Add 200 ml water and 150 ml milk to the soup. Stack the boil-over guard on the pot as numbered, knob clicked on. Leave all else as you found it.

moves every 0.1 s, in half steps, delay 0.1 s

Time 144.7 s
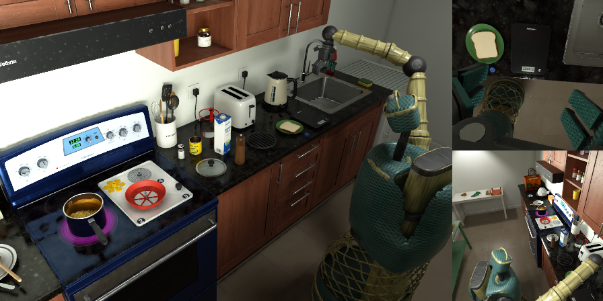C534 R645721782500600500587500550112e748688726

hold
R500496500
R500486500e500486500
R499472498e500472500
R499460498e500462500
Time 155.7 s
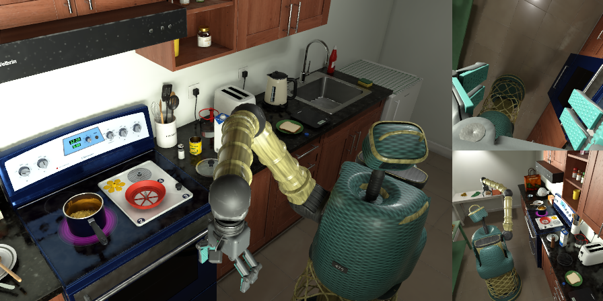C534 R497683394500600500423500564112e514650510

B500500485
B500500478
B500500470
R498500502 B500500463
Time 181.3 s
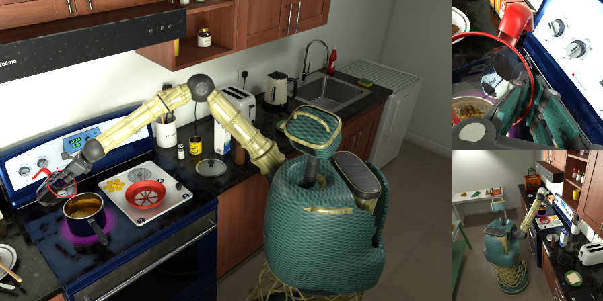C534 R329753568430570514509489599008e472665601

hold
hold
R501492502500500500500
R502484506499500498500
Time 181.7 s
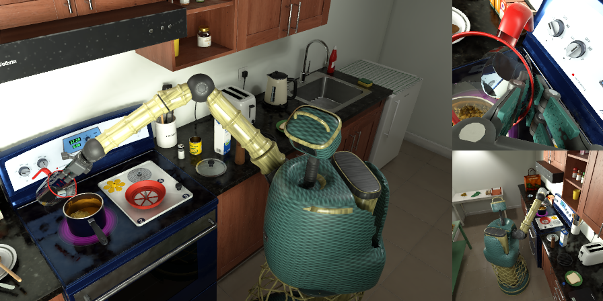C534 R329753568430570514509489599008e472665601

R503472510496500495500
R505462515496500493500
R508450519495500488500
R517440520493500482500
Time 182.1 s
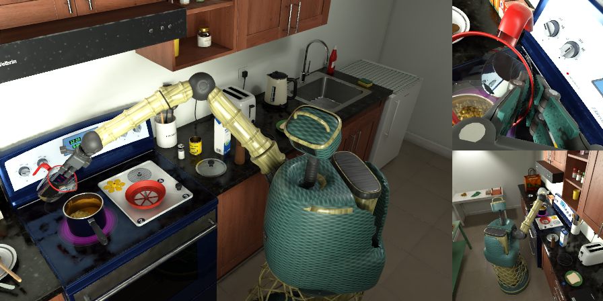C534 R330747571435575513508490599008e472666607

R534430521492500478500
R554428523489500472500e520504554
R577434519487500469500e525498555
R594444512487500466500e533490548
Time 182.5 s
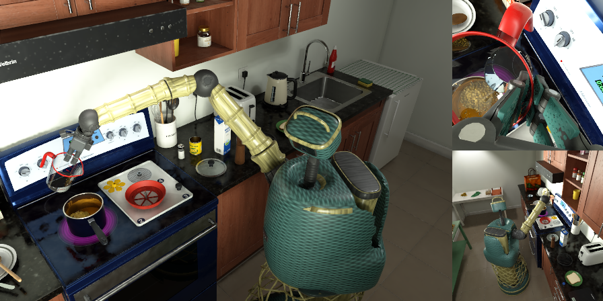C534 R339734576451587507506495600008e476667618

R609454504489502465500e535486541
R615464499489502465500e534488540
R615474496489502465500e535490538
R618478497489500465500e533490535
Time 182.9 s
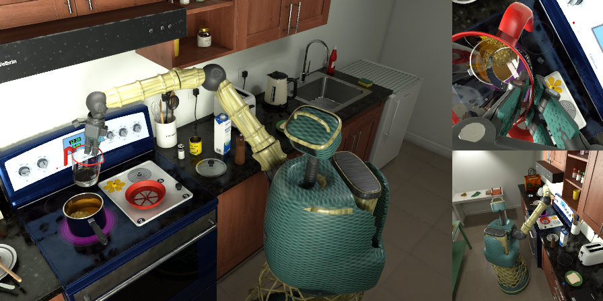C534 R362725577476597499506502600008e484665627

R618478497491500468500e540490537
R617478495494502474500e544488536
R610478496497502484500e554484538
R601478498e561480537
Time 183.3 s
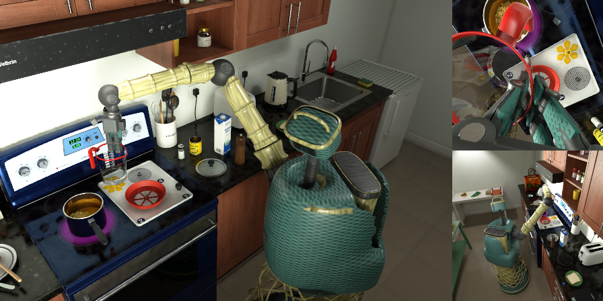C534 R387721576497600494507506600008e493662636

R588480501e558484534
R575480502e549490529
R558484500502500499500e537492521
R544486499
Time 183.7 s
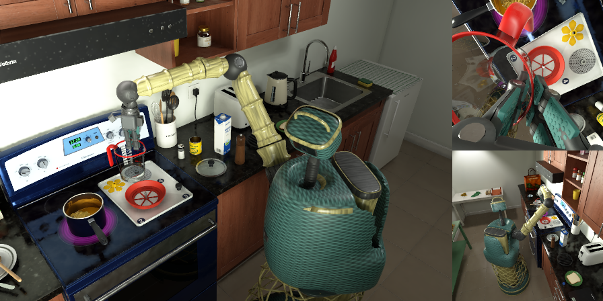C534 R405717576498600494507506600008e506659643

R528490499
R518492500
R510496499
hold
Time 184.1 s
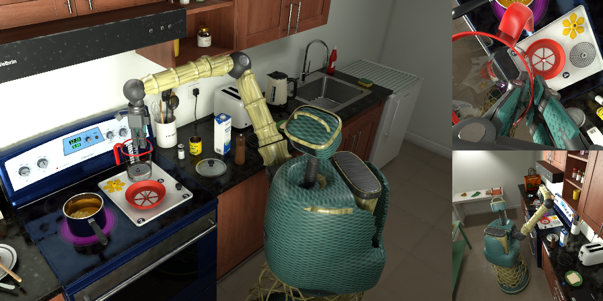C534 R410715576498600495507505600008e511658646

R500496497499502498500
hold
hold
hold
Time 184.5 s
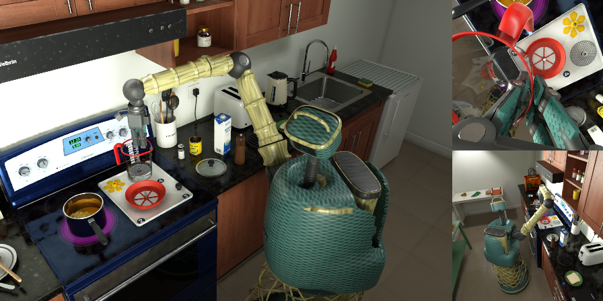C534 R410715576499600495508505600008e511658645

hold
R500498500
hold
hold
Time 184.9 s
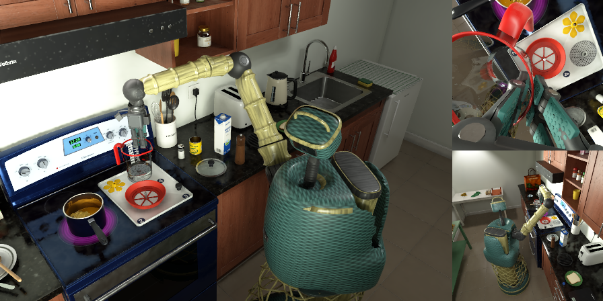C534 R410716576499600495508505600008e511658645

R502498499
hold
hold
hold
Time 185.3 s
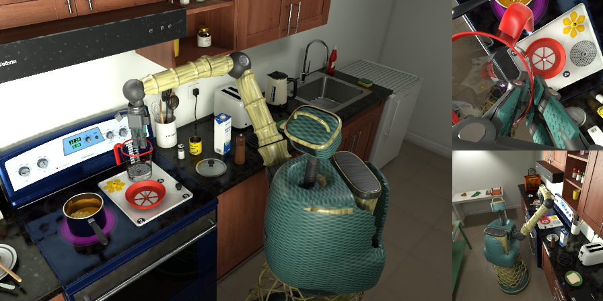C534 R410716576499600495508505600008e511658646

hold
hold
hold
hold
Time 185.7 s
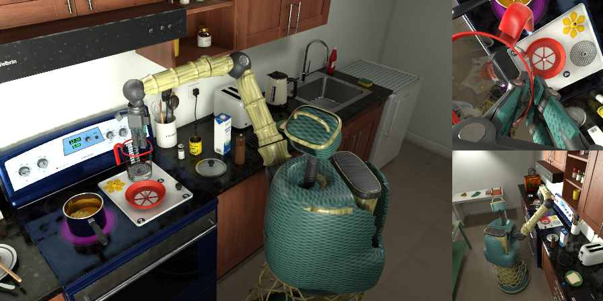C534 R410716576499600495508505600008e511658646

B499500498
B496500491
B491500479
R505494503 B486500467
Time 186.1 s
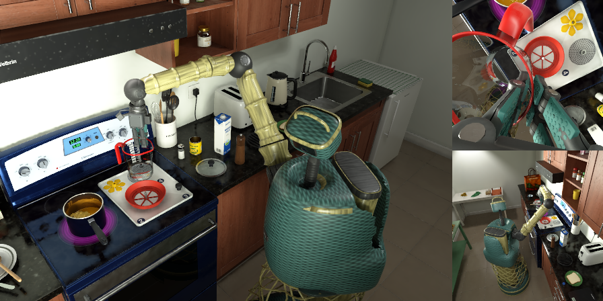C534 R412716580499600495510505599008e513658646

B481501457
B477501448
R504496501 B473501441
B470502433
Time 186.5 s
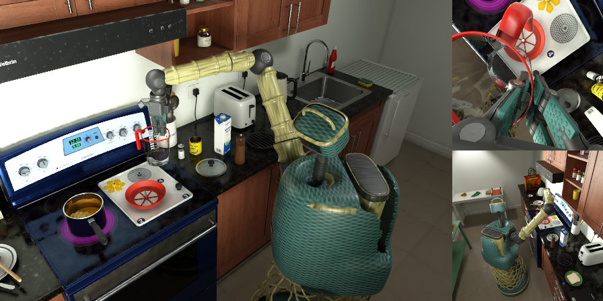C534 R430716605499600495523505597008e536658656

B468502427
B466502425
R502496497 B465503423
B465503422
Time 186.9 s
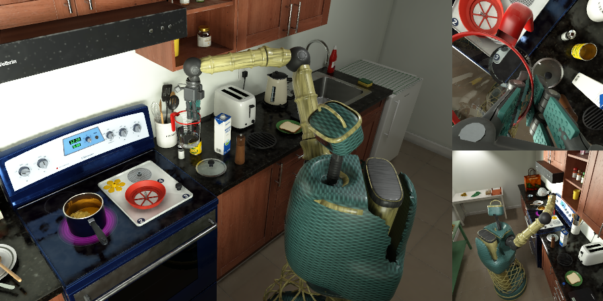C534 R466716640497600495544505590008e579658666

B466502425
B467502429
B470502432
B473502439
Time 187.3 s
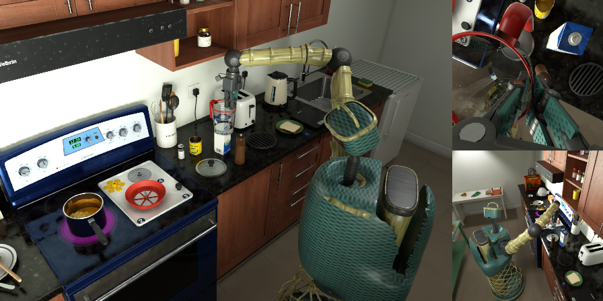C534 R510716666496600496563505577008e627658665

B476501449
R494498497 B480501459
B486501467
B491501478
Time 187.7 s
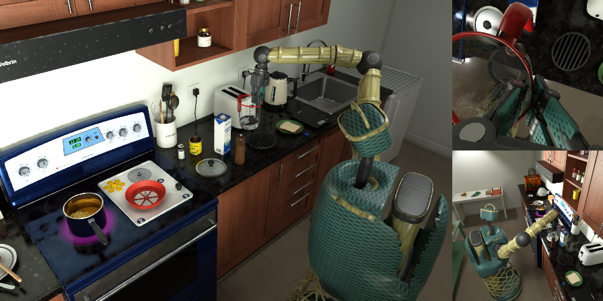C534 R541716677496600497574505567008e659658658

B496501490
R494498498
hold
hold
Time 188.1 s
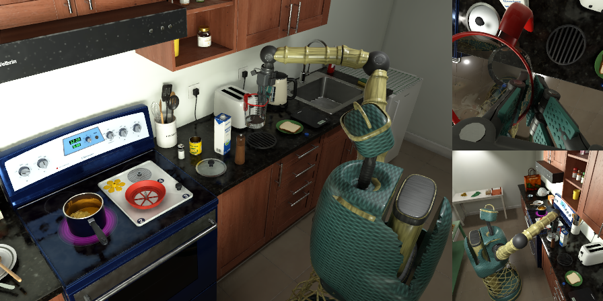C534 R546716678496600497576505565008e666658656

hold
hold
hold
hold
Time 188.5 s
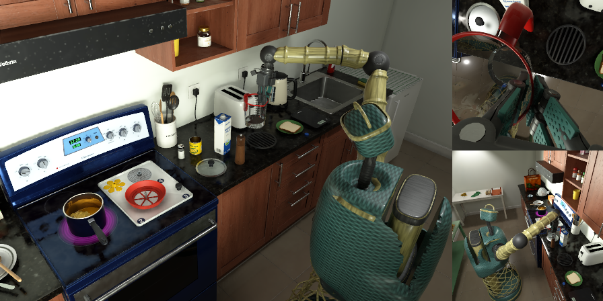C534 R546716678496600497576505565008e666658656

hold
R500498504 B500500500
R499500512
R500504524
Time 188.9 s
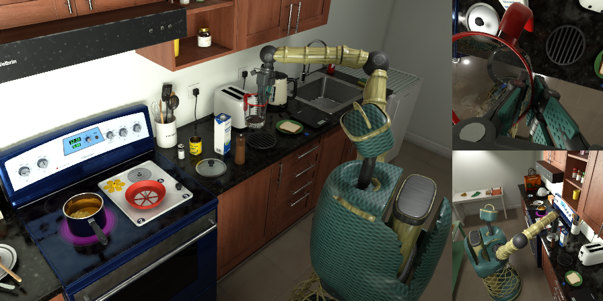C534 R546716679496600497576505565008e666658656

R501506538
R500512552
R499516564
R500526574e490528531
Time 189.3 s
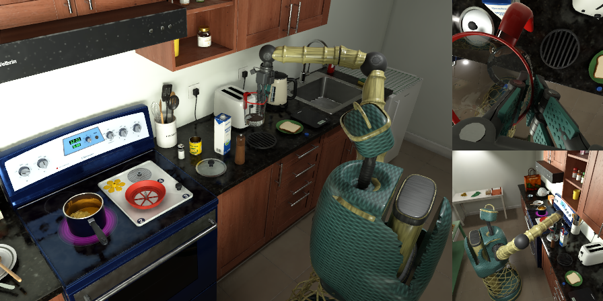C534 R546718689496600497576505565008e664660658

R500536582e487534537
R497550590e481536537
R493560590e475536536
R483568585e465538537
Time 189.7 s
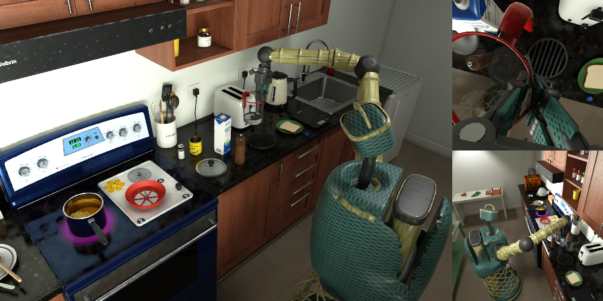C534 R546728708496600496576505565008e661666666

R472570578e453538536
R456570571e439538531
R445568564e428538528
R431564557e416540524
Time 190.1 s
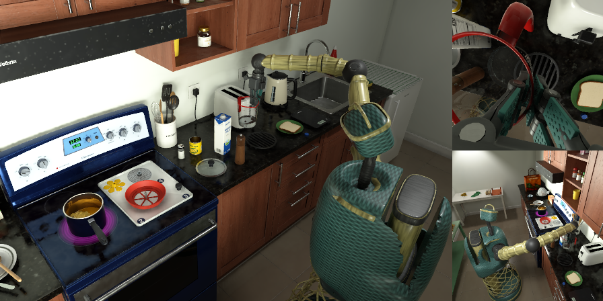C534 R539744725496600496576505565008e650675673

R422558550e404540519
R411550541502508502500e395540512
R401542534502518502500e387542503
R398534526500530502500e384542493
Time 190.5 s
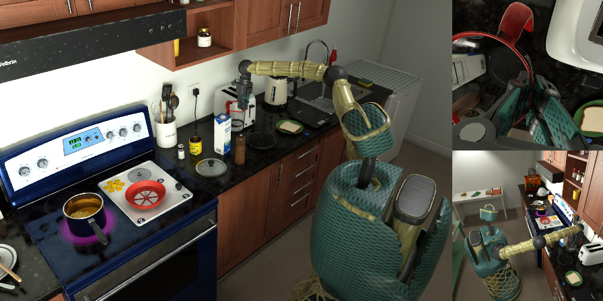C534 R522756736496600497579505561008e630683677

R394526520500540502500e381544485
R399518512502544502500e387542481
R408516503502544502500e397542480
R428516498500542502500e419538482
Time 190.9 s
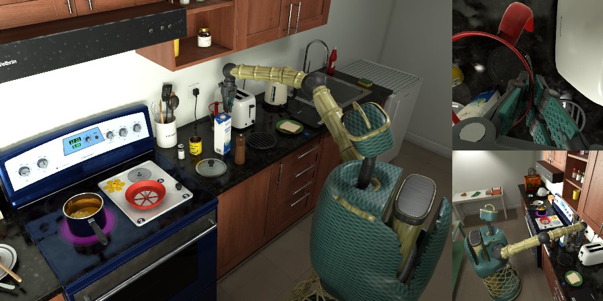C534 R500763742495600498593505536008e604693675

R448520498500538502500e441532487
R468528502500528502500e464526493
R484538503500516502500e480520500
R494538500e493514508
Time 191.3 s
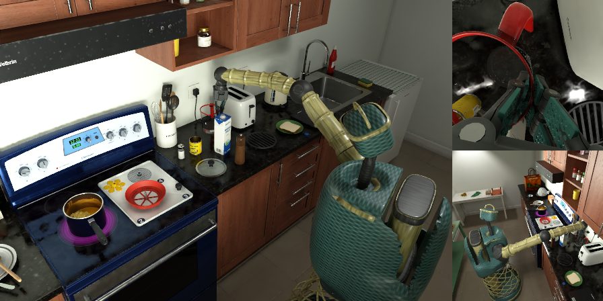C534 R490769742495600499599505512008e591701672

R498530498500502500500e500510506
R500518498e502506504
R498506498e504504502
R500502498
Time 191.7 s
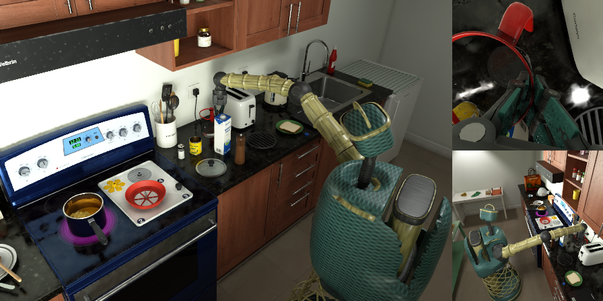C534 R490775743495600499599505510008e589704673

R500502498500500500500
hold
hold
R500496498500500500500
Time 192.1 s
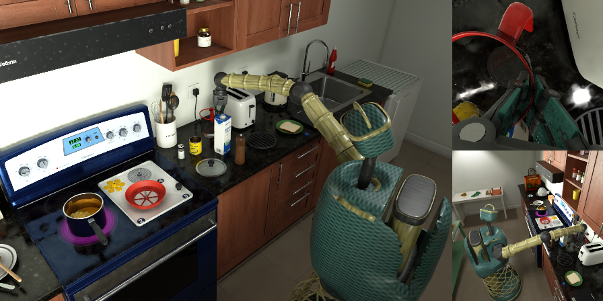C534 R490776743494600499599506510008e590704673

hold
hold
hold
R500500498500500500531
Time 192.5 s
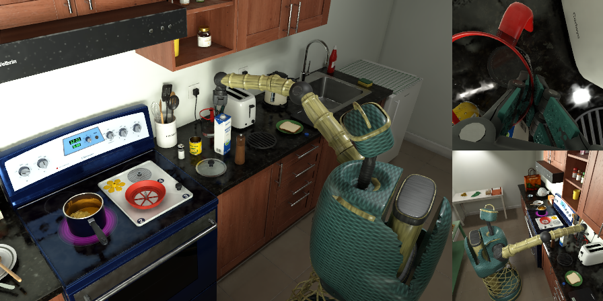C534 R490776742494600499599506510008e590704673

hold
hold
R498498500
hold
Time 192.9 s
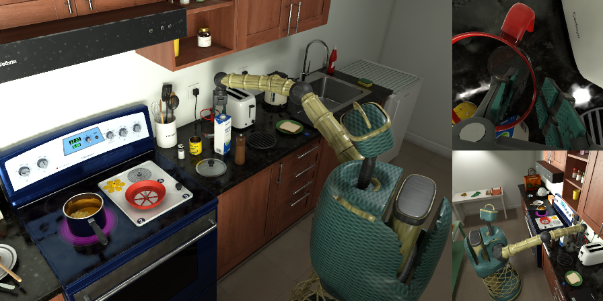C534 R490776742494600499599506510039e590704673

R500496498
R500492498500500498500
R500480498
R498468498
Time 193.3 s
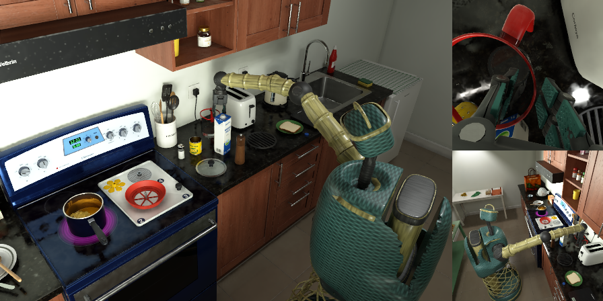C534 R490775742495600499599505510039e590704673

R500452498
R502442498
R505444492494506502500
R509456483482514503540
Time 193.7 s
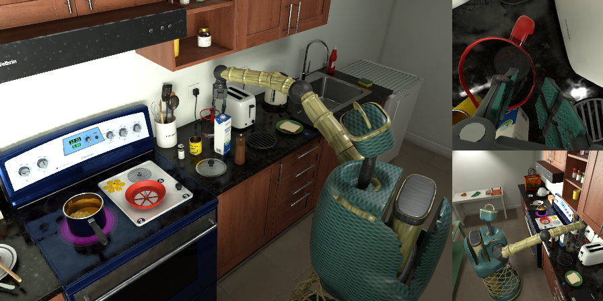C534 R490764742495600499599505509039e589701671

R520470473471524506540
R531482464465530507540
R540488453463532509540
R546492445461532509522e593484541
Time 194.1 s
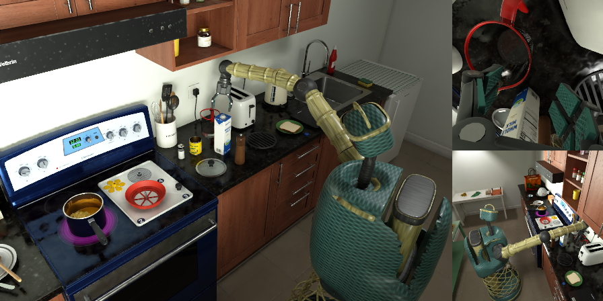C534 R495758736488597479599510489086e595699674

R549494444459532509500e603488540
R548498446457532509500
R544500449459532509500
R536502455463530507500
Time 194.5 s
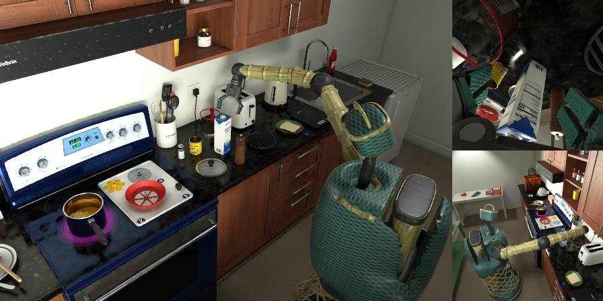C534 R505758724474586457592510462104e616695681

R527502462467526505500
R518506469471522506500
R510508477477518506500
R505510482482514505500
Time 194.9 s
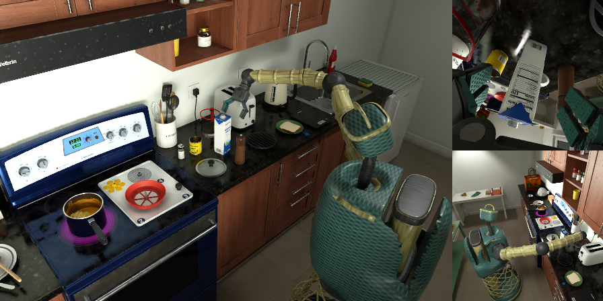C534 R510759717460574445583504444104e633696686

R501506486488510503500
R499504492492506501500
hold
R500500498
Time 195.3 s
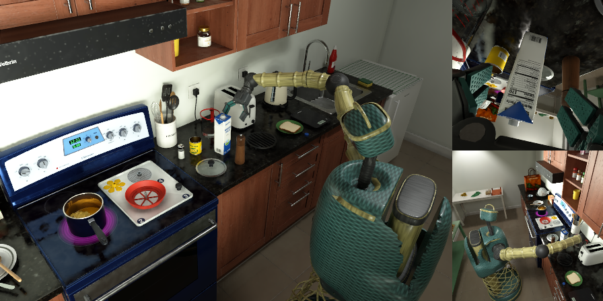C534 R510760714455568442579500439104e638698688

hold
hold
hold
hold
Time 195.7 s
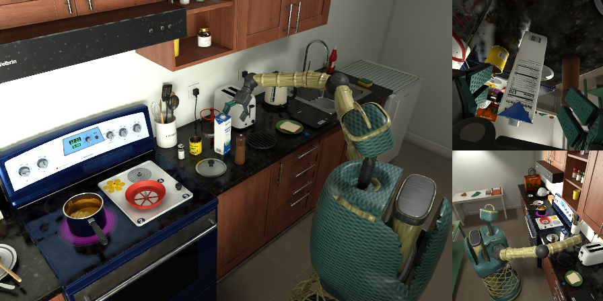C534 R510760714455568442579500439104e638698688

hold
hold
hold
R498502496
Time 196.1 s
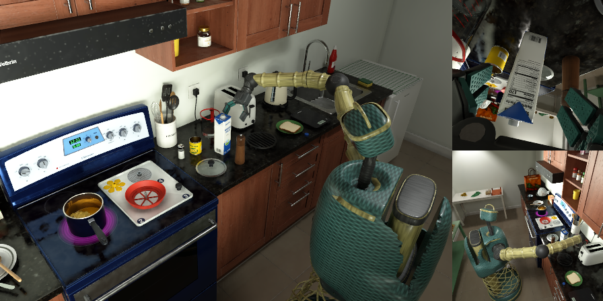C534 R510760714455568442579500439104e638698688

R496504494
R493506489
R487510485500498500500
R481514480e488508503
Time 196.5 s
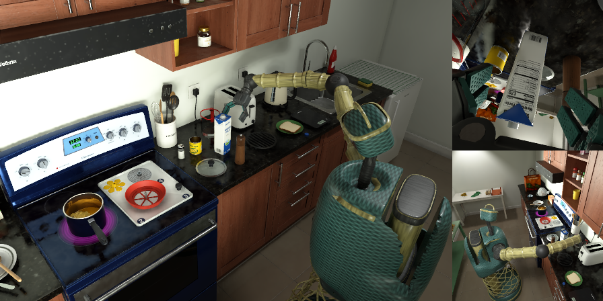C534 R509761713455568442579500439104e637698688

R478518476500498500500e488510503
R478522472500498500500
R476524468500498500500
R476522468500498500500
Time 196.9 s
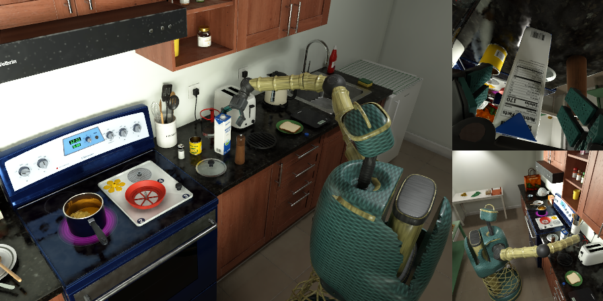C534 R505766708456568441580500440104e634700688

R478522470
R482518475
R486514479
R489510483
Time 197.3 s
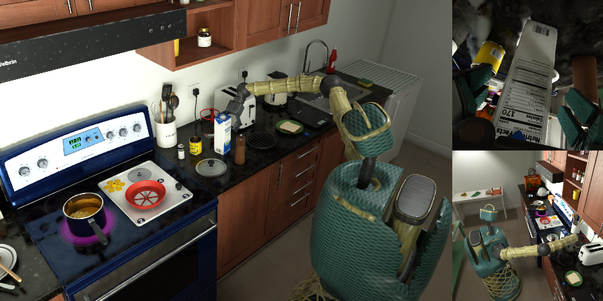C534 R500770702457568441581500441104e631700688

R491508485
R493506489
R496504494
hold
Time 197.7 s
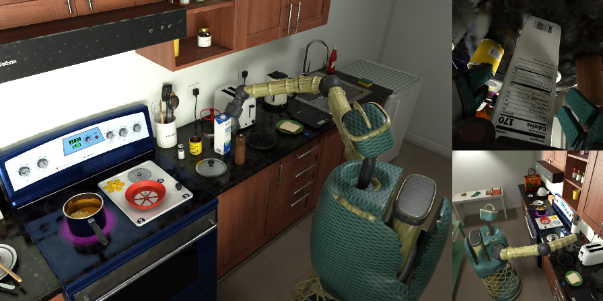C534 R498772700457568441581500441104e629700687

hold
R500498498500500500460
R500498498500500500460
R500500498500500500460
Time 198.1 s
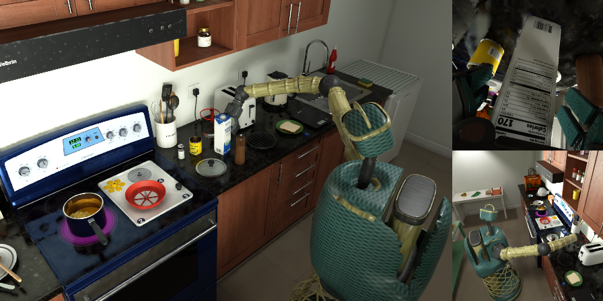C534 R498772700457568441581500441098e629700687

hold
hold
R498500498
hold
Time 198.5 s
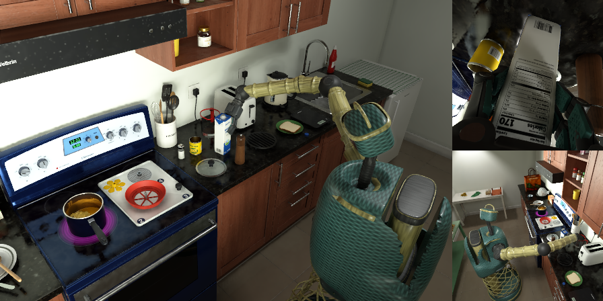C534 R498772700457568441581500441066e629700687

hold
R500496498
R500490498
R500478498
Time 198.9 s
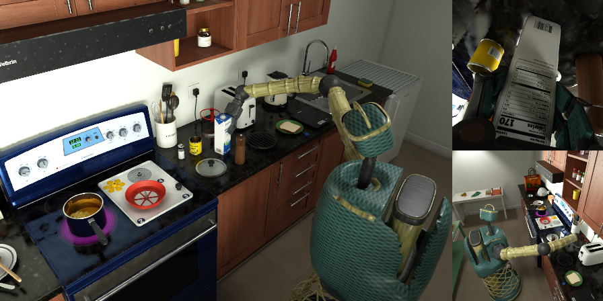C534 R498772700457568441581500441066e629700687

R498464496
R497454488
R494444477e507480490
R489438463
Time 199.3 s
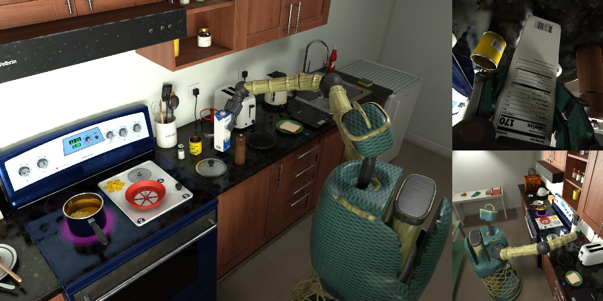C534 R498765698457568441581500441066e629697686

R486436449
R486440429
R487448413
R496460401e518462479
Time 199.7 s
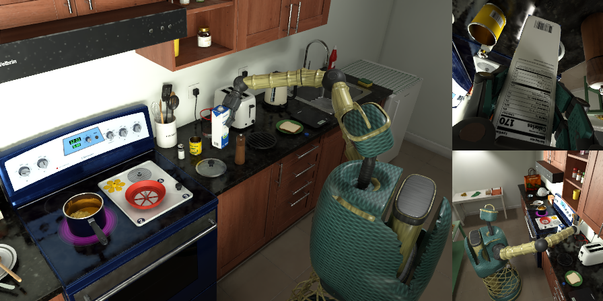C534 R494753686457568441581500441066e630690682

R508470398e525464482
R526482400e537466485
R542492403e547470486
R559500412e561476491
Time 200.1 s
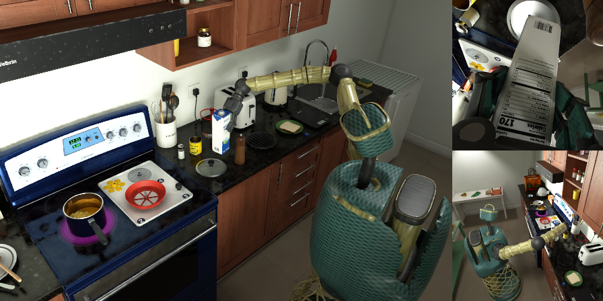C534 R497748664457568441581500441066e636681677

R574506426e573484496
R589510443e584490499
R596514455e590498501
R595512467e590506503
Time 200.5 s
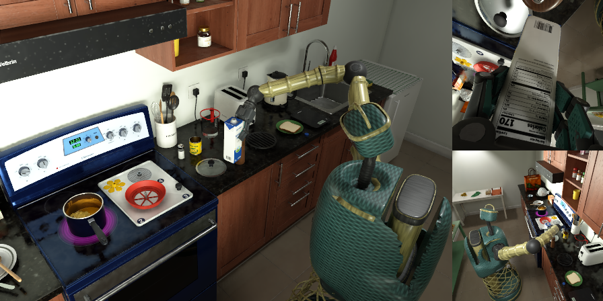C534 R513750648456568441580500441066e651677675

R588512479e584510503
R577510490e576514500
R567508495e566516501
R554504498
